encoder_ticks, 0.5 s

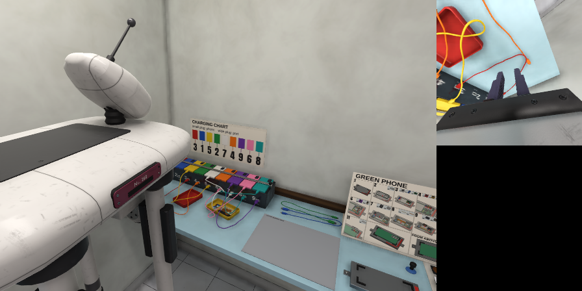R joints -86 90 82 129 -77 -98 -96, 623 198 127, 17 26 -95, -82 57 0, 23. Torso joints 610. Base. Camera -324 -475 752, 89 31 -34, 34 -94 2
1066,3076,2980,3510,1167,928,960,23,610,0,0,2048

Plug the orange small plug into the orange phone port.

1016,3027,3076,3420,1254,948,862,23,609,0,0,2048
